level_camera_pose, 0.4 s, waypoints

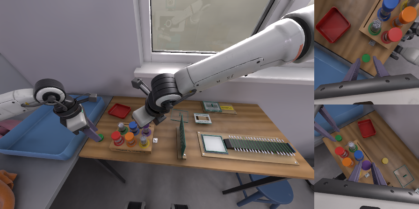R -52 376 271, -28 91 31, 75 0 66, 36. L -285 441 254, 7 100 5, 58 0 -81, 50. Base. Camera 488, 0 70 72, 100 0 0
R487594318472591531575500566036 L429610313507600505558500419050 B500500500

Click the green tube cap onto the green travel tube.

R487594318472591531575500566026 L429613314
